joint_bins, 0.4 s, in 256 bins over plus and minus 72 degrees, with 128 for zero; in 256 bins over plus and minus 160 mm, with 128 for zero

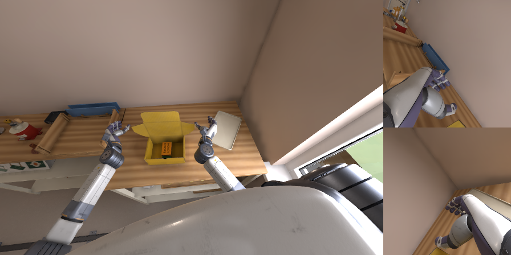R joints -9 7 -19 108 -66 -54 153, 542 -226 183, 96 13 -26, 14 -99 -1, 71, tips 15 4 124, 21 89 126, 4 90 125, -13 90 122, -27 89 109. L joints 13 30 -34 93 -39 -33 157, 652 204 183, 78 -57 -26, -59 -80 0, 44, tips 15 -17 125, 21 -76 125, 4 -76 126, -13 -77 121, -27 -79 109. Torso joints 856. Base. Head -18 53. Camera 121 -23 739, 57 -18 -80, -30 -95 0

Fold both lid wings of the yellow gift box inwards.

129 127 127 127 127 127 128 122 128 136 128 128 119 128 128 119 128 128 119 128 128 120 128 125 123 133 129 129 129 121 118 128 128 128 128 128 128 128 128 128 128 128 128 128 128 128 128 128 128 128 128 128
